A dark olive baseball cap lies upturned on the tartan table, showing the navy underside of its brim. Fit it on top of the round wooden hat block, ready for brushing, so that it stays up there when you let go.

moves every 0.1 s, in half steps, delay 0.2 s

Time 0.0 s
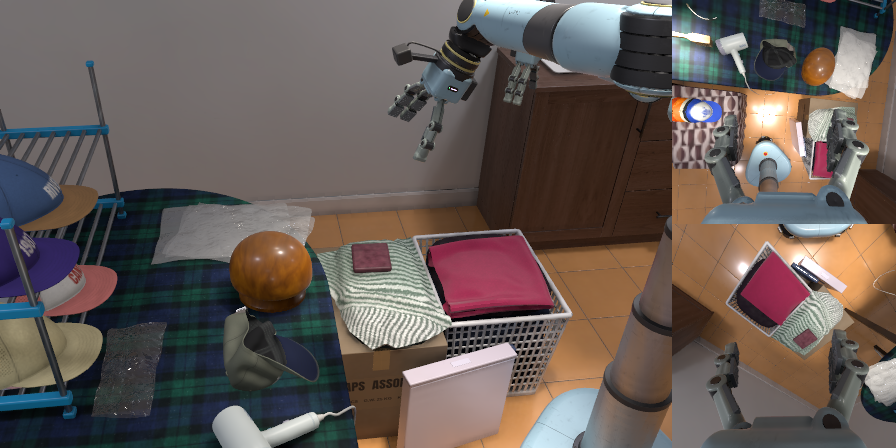C534 R625673656501600500439500421104e683642610 L530624497455589505482486597104e589560423

hold
L497498500501500501500
L485498502504498504500
L463498504512496511500
L439494507516494518500e501516496
L417492507524492525500e497502500
L398486504528490531500e500514497
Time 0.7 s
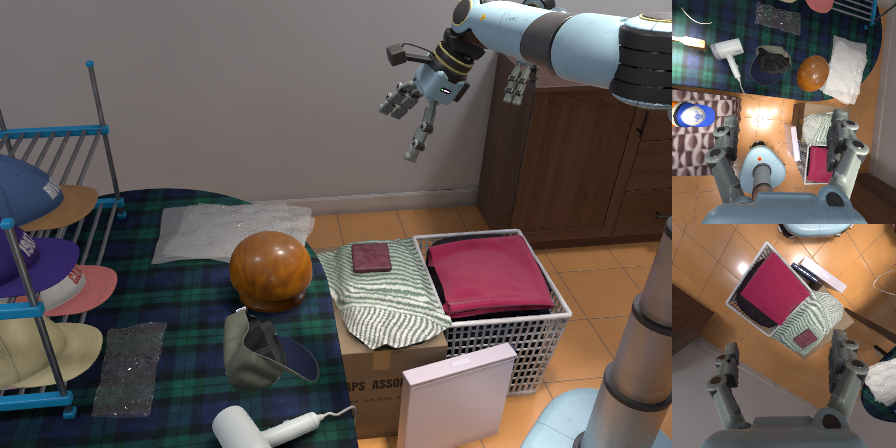C534 R625673656501600500439500421104e683642610 L522623498449585510480477595104e589564423

L385484497532492536500e504538493
L381482485533496541500e503550494
L381480472531498543500e508552491
R501498499 L392486460529502543500e508554494
L410498452524508542500
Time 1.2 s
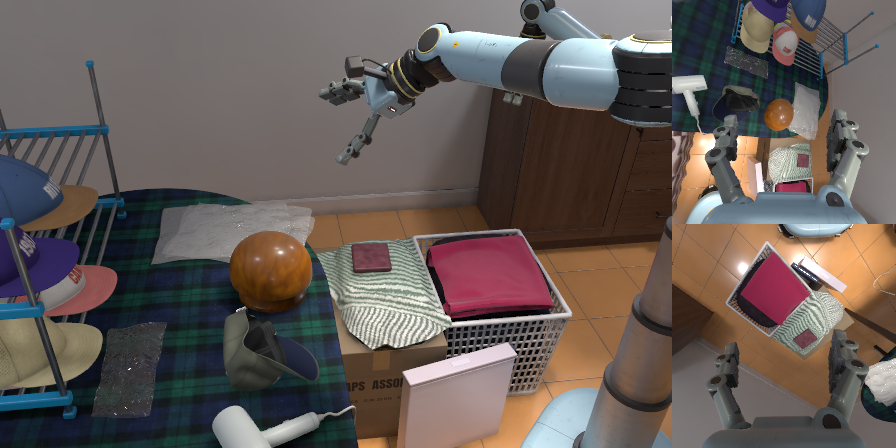C534 R625673656501600500439500421104e683642610 L492619495424559527488446583104e589571422

L432510447517514538500
L455528442510520531500
L478548439504522523500
L501568441498524514500
L520584443495526506500
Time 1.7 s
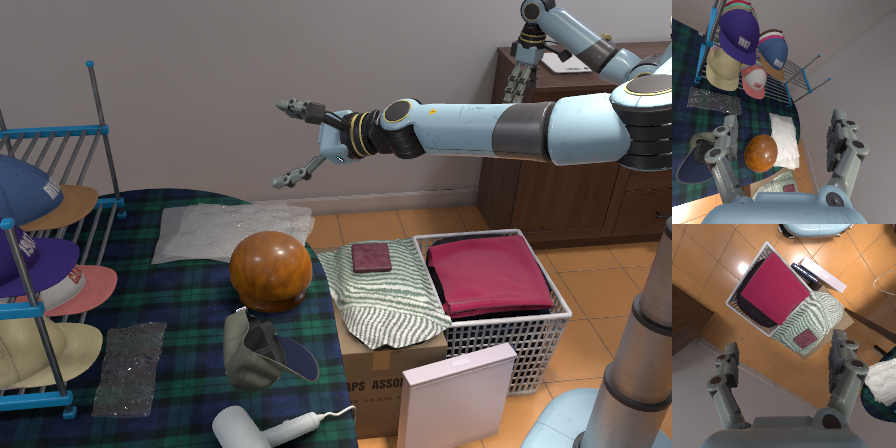C534 R625673656501600500439500421104e683642610 L476626479417530548520436574104e592584420

L535590445493526496500
L545594446491524489500
L549588450491522486500
L549578456492518485500
L543562466492512485500
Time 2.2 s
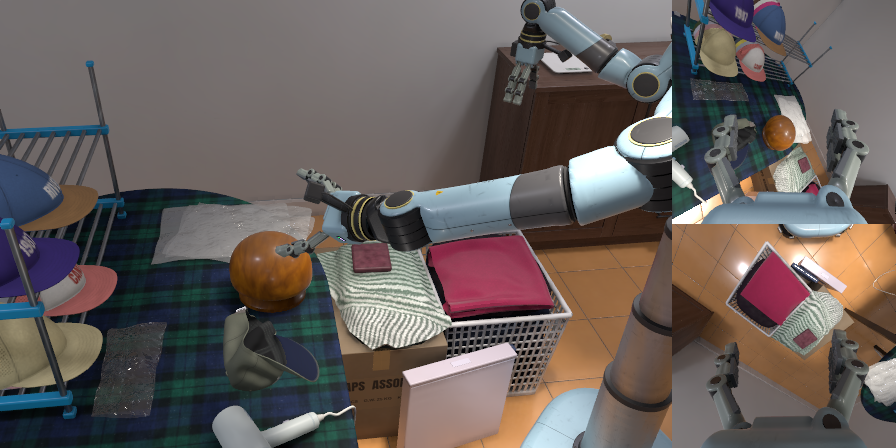C534 R625673656501600500439500421104e683642610 L485648466431537562533439572104e597595419

L533542476494508489500
L518520489497506494500
L506506497
L500498500499500499500
hold
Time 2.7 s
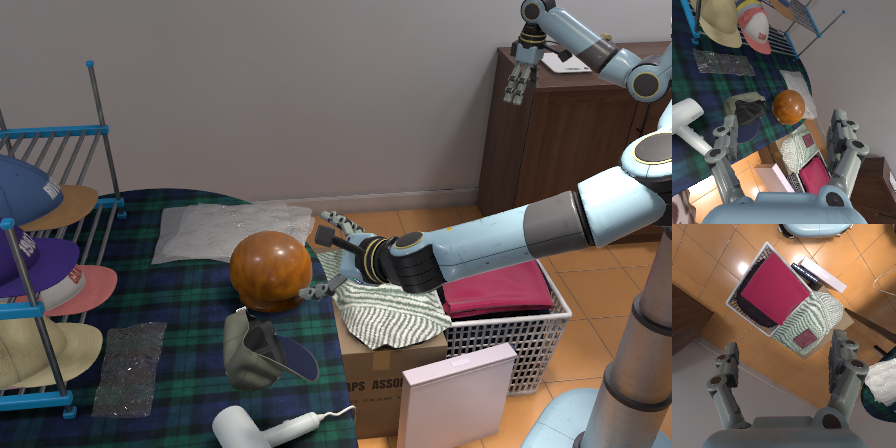C534 R625673656501600500439500421104e683642610 L492658461439544565533439572104e599599419

hold
hold
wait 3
R500502500
R500508500 L501504499
R500516500e500516500 L501514499e500514500
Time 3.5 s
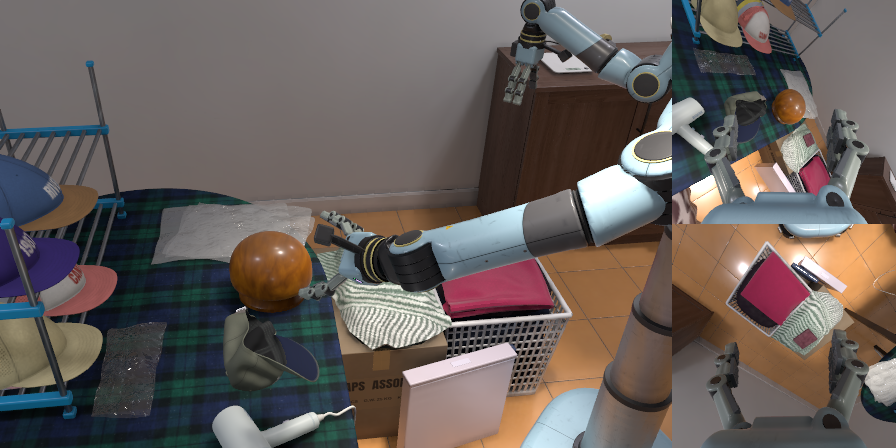C534 R625674656501600500439500421104e683642610 L492658461439545565533440573104e599598419

R501526501e500530500 L501526501e499524499
R501534501e500540500 L501536501e499534499
R500542500e500542500 L500542500e500544500
R501550499e503546497 L500550500e502556504
R501552499e503546497 L500550500e502558504
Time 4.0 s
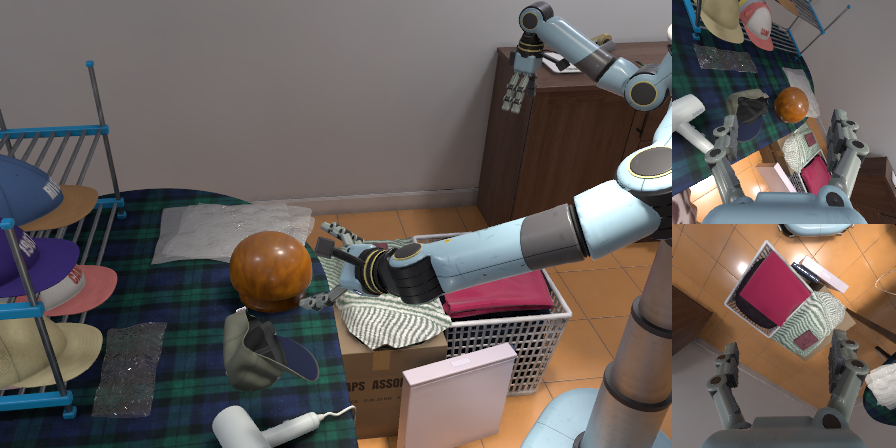C534 R625683656501600500439500421104e683650610 L492667461439545565533440573104e599605419

R500548500e501544499 L500548500e502552504
R500544500e500542500 L500544500e500544500
R500542500e500544500 L500542500e500540500
R500542500e500544500 L501540499e499540499
R501542501e500544500 L501542499e500542500
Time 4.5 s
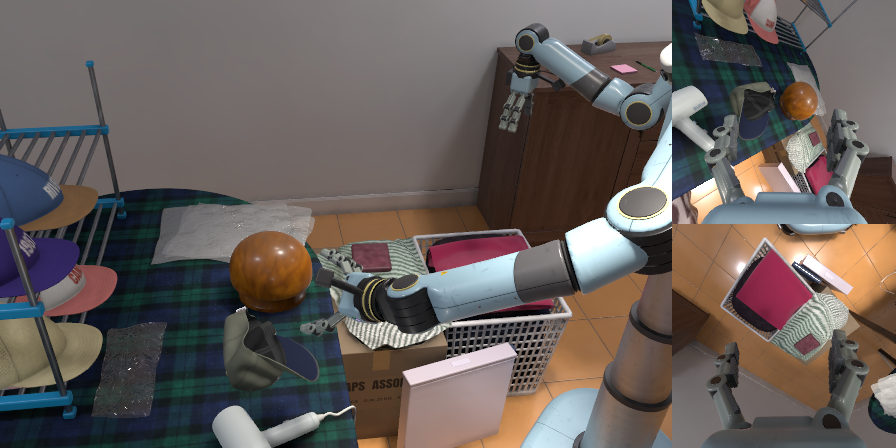C534 R625695656501600500439500421104e683662610 L492679461439545565533440573104e599619420

R501540501e500542500 L500540500e499538499
R500542500e500544500 L500540500e500540500
R500544500e501544499 L500542500e500542500
R501546499e501544499 L500544500e500544500
R501546499e501544499 L500544500e500542500
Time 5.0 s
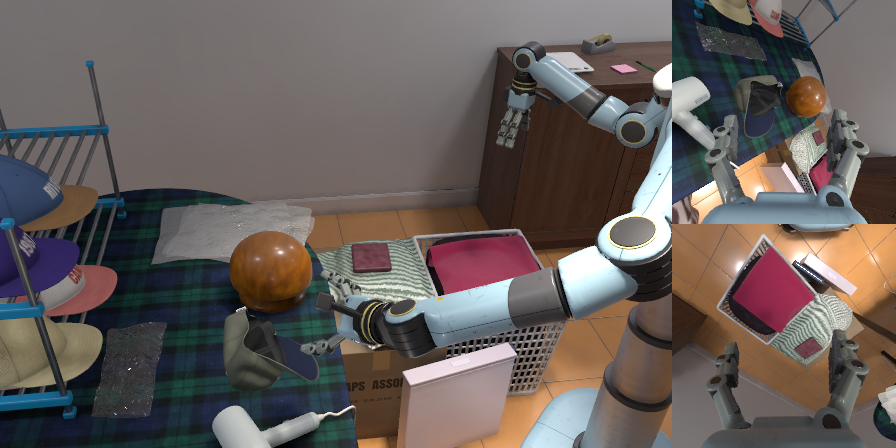C534 R625708656501600500439500421104e683674610 L492692461439545565533440573104e599631420

R501544499e500544500 L501542499e499540499
R503544500e500544500 L501540499e499536499
R503546500499500499500e500544500 L501540501e499538499
R503548500e500544500 L501542501e499540499
R501544499e500544500 L500540500e499538499
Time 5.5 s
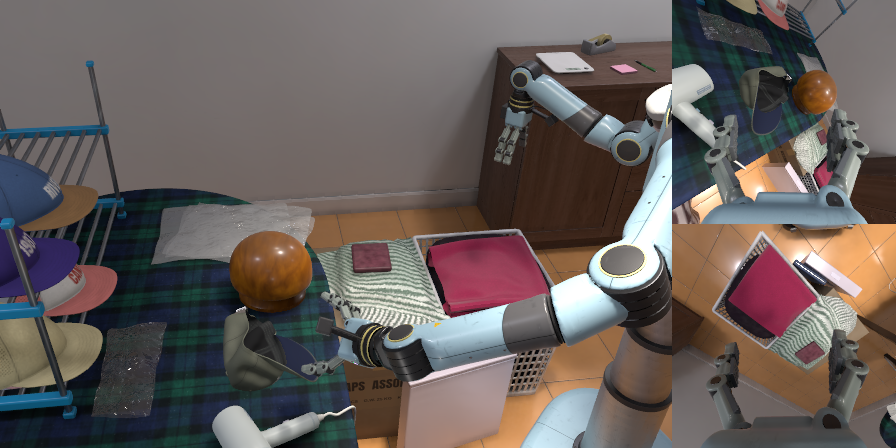C534 R625719656501600499439500421104e684686610 L492702461439545565533440573104e599642420

R501544499e500544500 L500540500e497538500
R501546499e500544500 L500542500e499538499
R503544500499500499500e499544501 L500538500e497530497
R501534499e497542503 L500528500e493514496
R500522500e497528500 L501516501e494506497
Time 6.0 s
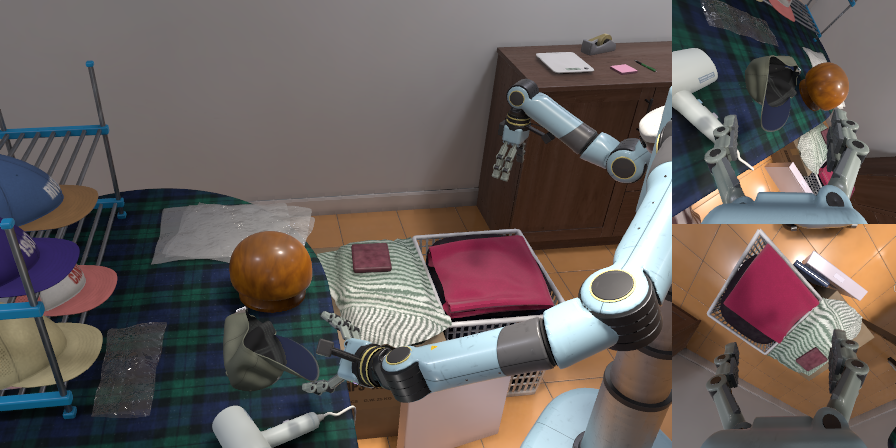C534 R626732656502600499439500421104e684698610 L492714461439545565533440573104e598652420

L503506500
hold
hold
hold
L500500500
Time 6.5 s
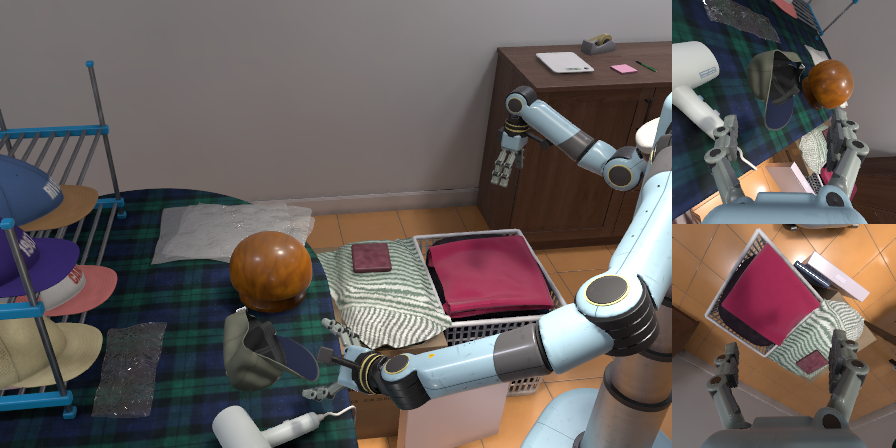C534 R625734656502600498439500421104e683701610 L492716461439545565533440573104e597652419

L500500500500500500495
L499504501
L499508501500500500479
L494516503
L492526506500502500467
L488536510500504500500
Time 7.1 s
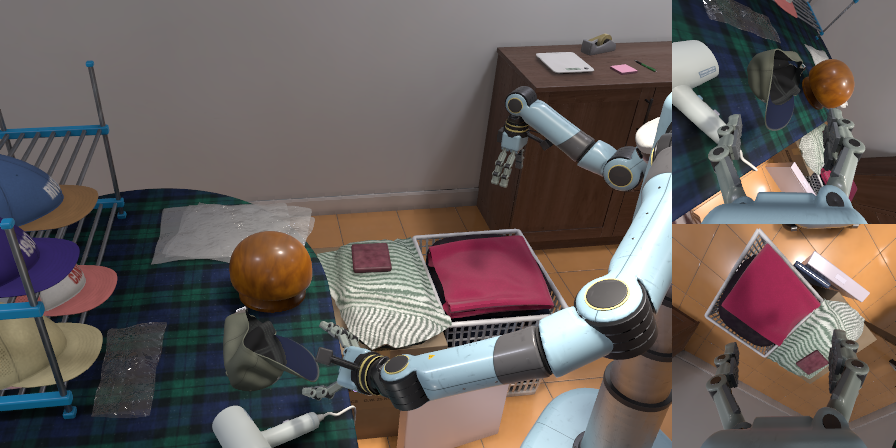C534 R625735656502600498439500421104e683702610 L491718461439545565533440573083e598657420

L485542513500504500471
L485542516
L484538518500502500492
L484532520
L482528522
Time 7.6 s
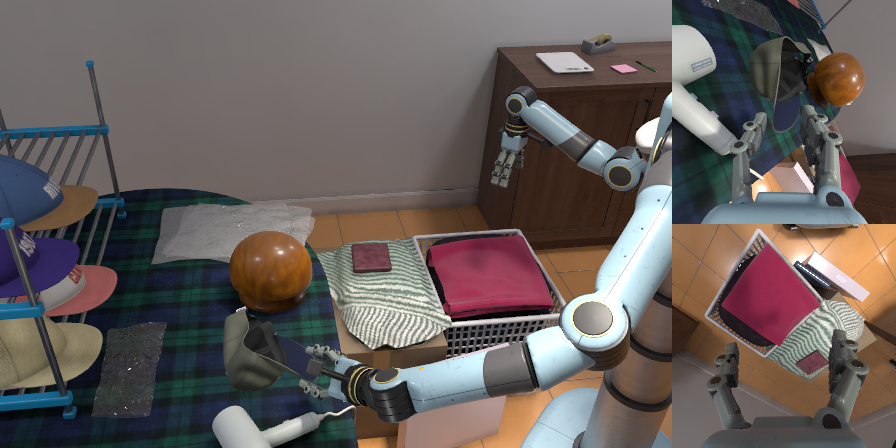C534 R625735656502600499439500421104e683702610 L488727464441545567535439571044e595673433

L482524522
L481520523500500500496
L482516519
L485514516
L491510513
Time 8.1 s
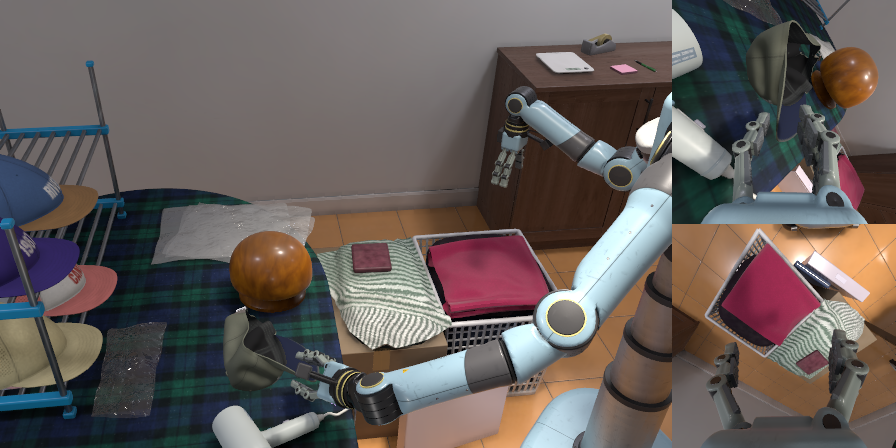C534 R625735656502600499439500421104e683702610 L482734470441544568536439571036e588678445

L493504507
L497502503
hold
hold
L500498500500500500463
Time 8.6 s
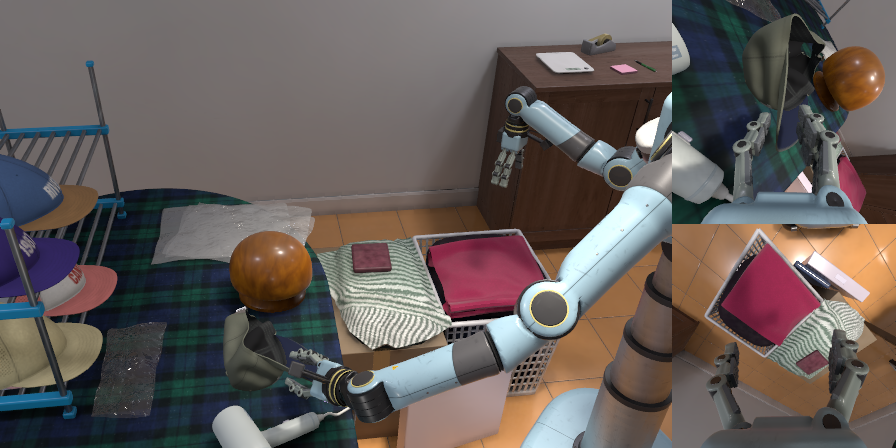C534 R625735656502600498439500421104e683702610 L481736472441545567535439571036e586678450

hold
hold
hold
hold
hold
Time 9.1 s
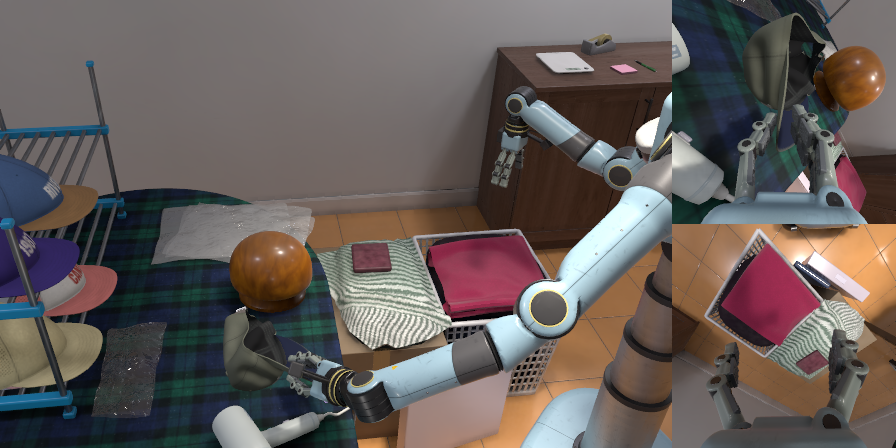C534 R625735656502600498439500421104e683702610 L481736472441545567535439571007e586678450

hold
hold
hold
L501492499
L501480499503498500500
L500464497506496497500
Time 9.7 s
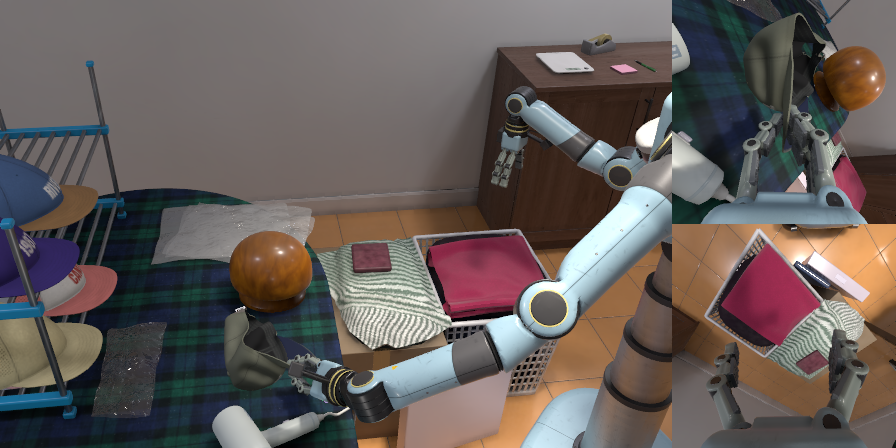C534 R625735656502600498439500421104e683702610 L481736472441545567535439571002e586678449

L501448499508494497500
L500432500515492495500
L500422503522488491500
L497416509531484485500
L498414517539480479500
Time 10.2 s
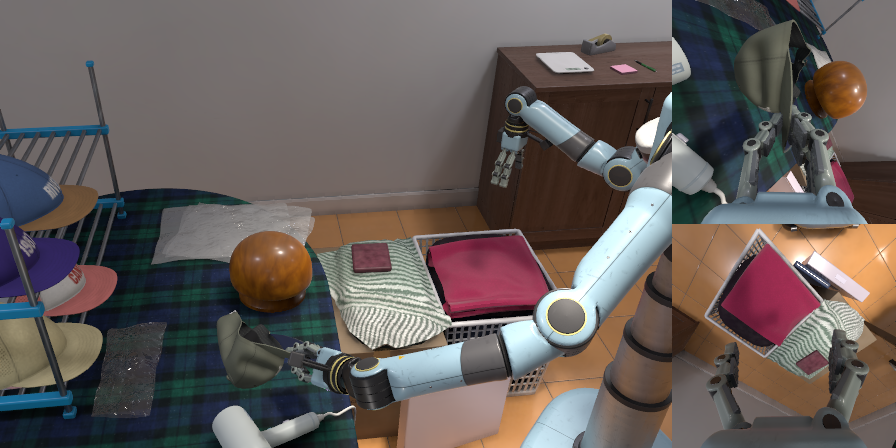C534 R625735656502600498439500421104e683702610 L481723472439541568529432567002e592674436

L498414523548476471500
L497416524557474465500
L495416526561474464500
L497414527561476464500
L495414528562478462500
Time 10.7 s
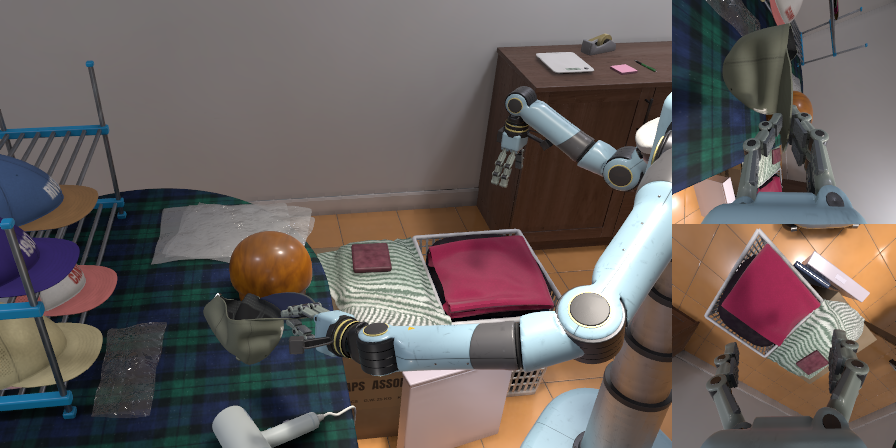C534 R625735656502600498439500421104e683702610 L480698478433528569491405530003e594662426

L495416528564480464500
L495418528564482464500
L495422528564484464500
L496434531565486462500
L496450534565488462500
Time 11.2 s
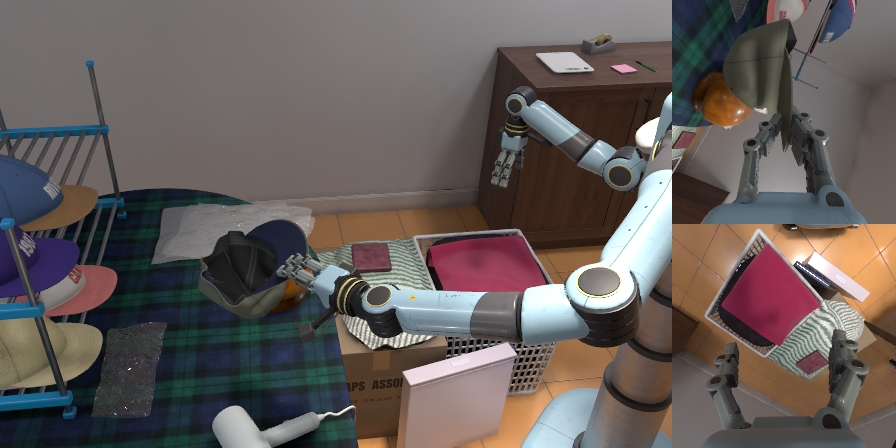C534 R625735656502600498439500421104e683702610 L478676486428513568457415470002e592646422

L496466537565490462500
L496480540566492461500
L495490544566496461500
L495496544566498461500
L495496544568498462500
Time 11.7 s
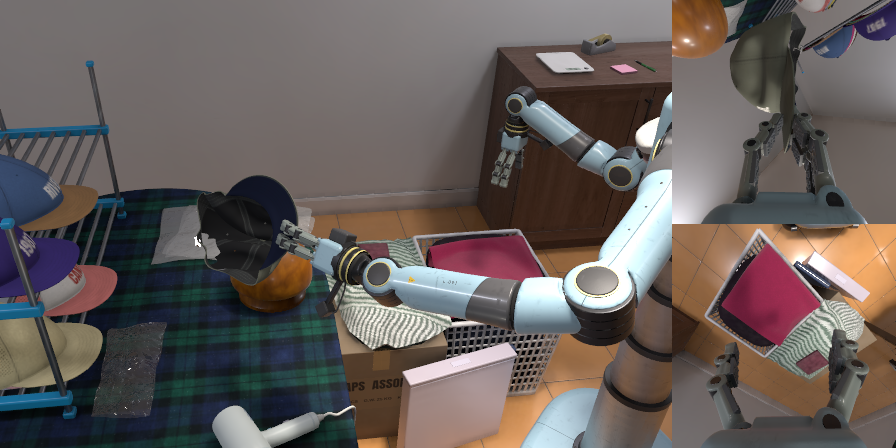C534 R625735656502600498439500421104e683702610 L477668496425500566438468429002e592658425

L495496544568500462500
L496498545566502461500
L496500545566504461500
L495502547565504462500
L493508551562506465500
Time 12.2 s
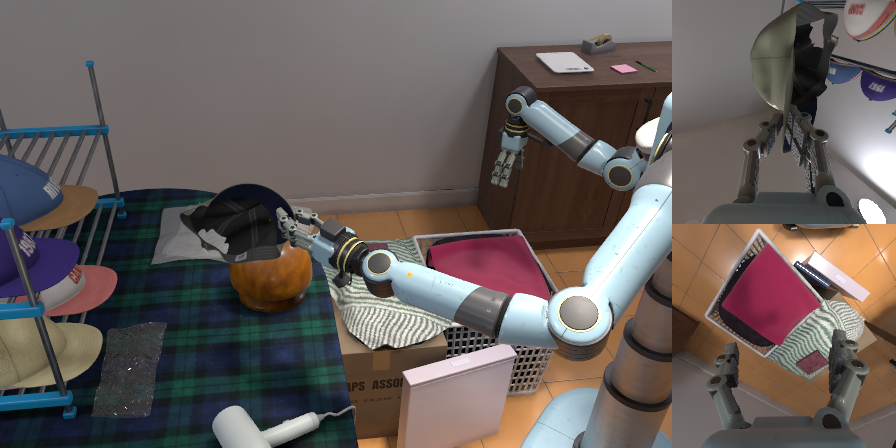C534 R625735656502600499439500421104e683702610 L476668507423489563437531429002e592675437

L494518560560508468500
L494528565557510468500
L493536570553510470500
L494540571547510473500
L495538564542508476500
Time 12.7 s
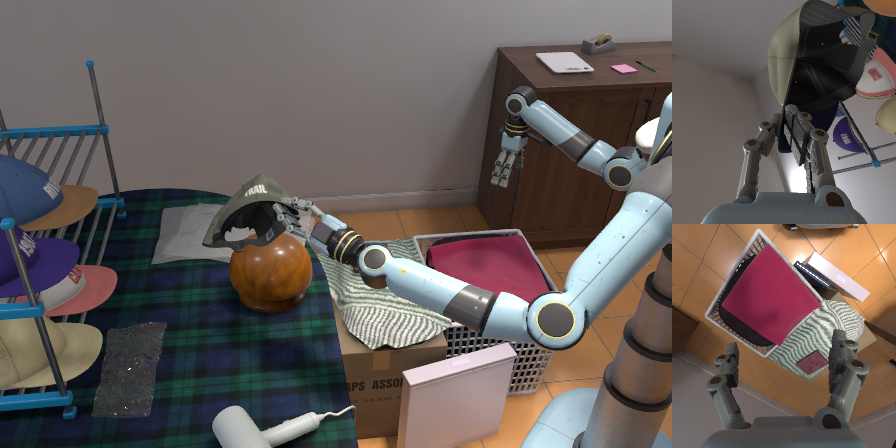C534 R625735656502600499439500421104e683702610 L474674524423479560454583470003e591689458

L498532552533508479500
L500522535524506486500
L501512520512504492500
L500506508506502497500
hold
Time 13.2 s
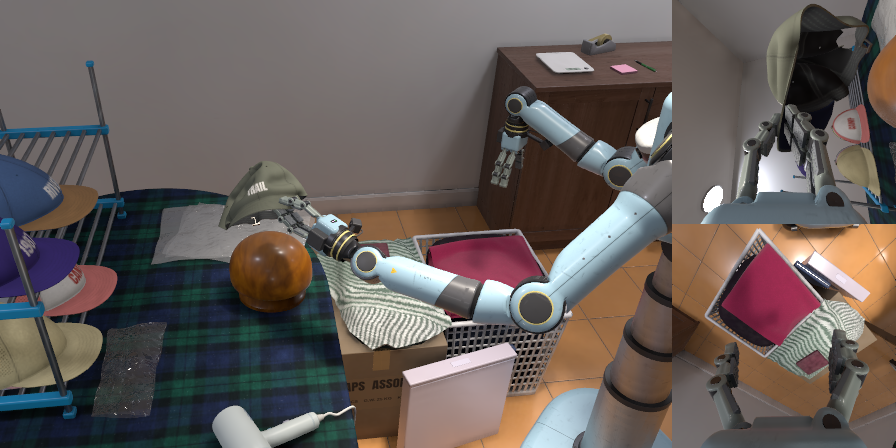C534 R625735656502600498439500421104e683702610 L472682537423475558467594496003e591694473

hold
hold
hold
hold
hold
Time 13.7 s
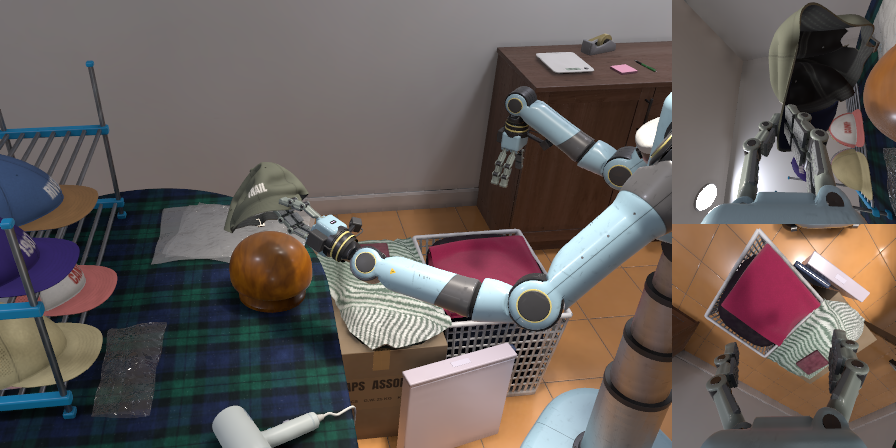C534 R625735656502600498439500421104e683702610 L472682537423475558468595497003e591694473

hold
hold
hold
hold
hold
